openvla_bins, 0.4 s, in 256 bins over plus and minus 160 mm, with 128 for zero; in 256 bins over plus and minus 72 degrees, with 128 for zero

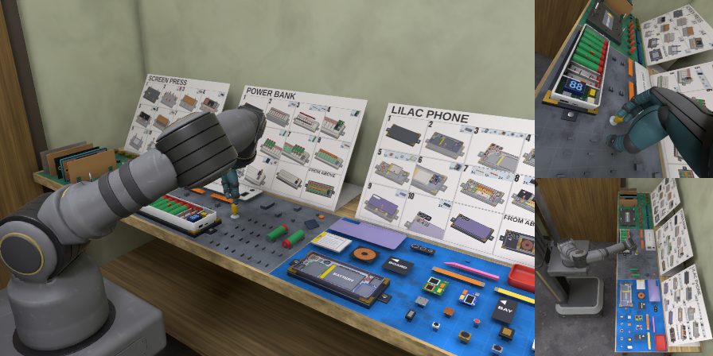R -83 45 1022, 5 96 29, -37 -25 89, 31, tips 12 17 104, 17 61 105, 4 61 105. Base. Camera 494, -2 -93 -37

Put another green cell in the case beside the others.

187 155 104 132 91 118 98 128 128 128 128 128 128 128 128 128 128 128 128
